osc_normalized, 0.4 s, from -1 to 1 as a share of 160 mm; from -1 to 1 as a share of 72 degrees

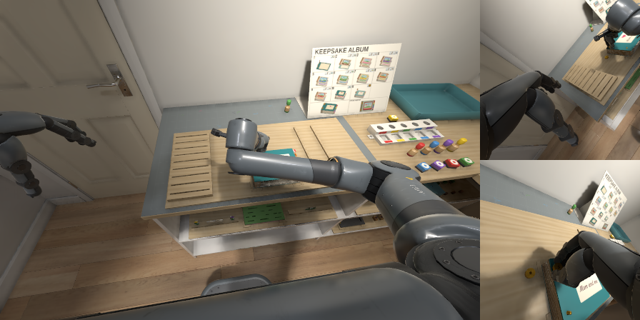R 533 -114 74, 1 0 -100, 75 -66 1, 14, tips 17 30 123, 25 61 125, 6 60 125, -14 43 56. L 372 294 307, 0 1 -100, -94 34 0, 96, tips 17 13 122, 29 -106 123, 6 -107 125, -18 -107 121. Base. Head -8 52. Camera 125 -10 574, 61 -9 -79, -14 -99 0

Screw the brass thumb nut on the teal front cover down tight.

[0.000, 0.000, 0.000, -0.003, -0.002, -0.002, 0.67, -0.013, -0.073, 0.014, 0.000, 0.039, 0.008, 0.000, 0.039, 0.010, 0.000, 0.000, 0.000, 0.000, 0.000, 0.000, 0.000, 0.000, 0.000, -1.00, 0.000, 0.000, 0.000, 0.000, 0.000, 0.000, 0.000, 0.000, 0.000, 0.000, 0.000, 0.000, 0.000, 0.000, 0.000, 0.000, 0.000]
